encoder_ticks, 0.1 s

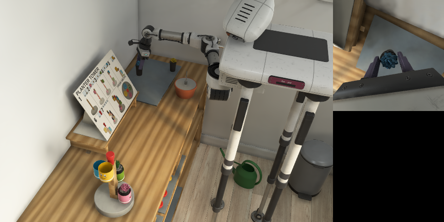R joints 76 95 -92 79 -77 76 -33, 768 -331 946, 22 14 -97, 56 -83 1, 50. Torso joints 653. Base. Camera 129 1384 2164, 19 -73 -66, -96 -29 4
2918,3128,1004,2944,1170,2916,1674,50,653,0,0,2048

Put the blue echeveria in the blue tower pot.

2970,3150,1035,3064,1199,2943,1651,44,653,0,0,2048
